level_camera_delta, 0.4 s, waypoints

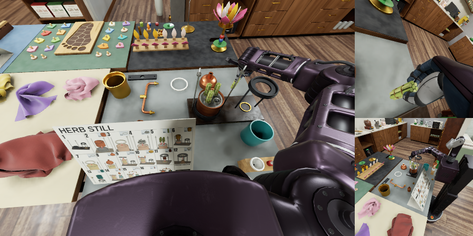R 334 470 502, 0 100 0, 66 0 75, 17, tips 13 23 105, 20 52 105, 5 52 106, -8 33 50, -18 33 45. Base. Camera 578, 0 88 47, 100 0 0

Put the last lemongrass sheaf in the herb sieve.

R496491497500496500485t501510498i499496499m500494498r500500498l500500499 B500500500
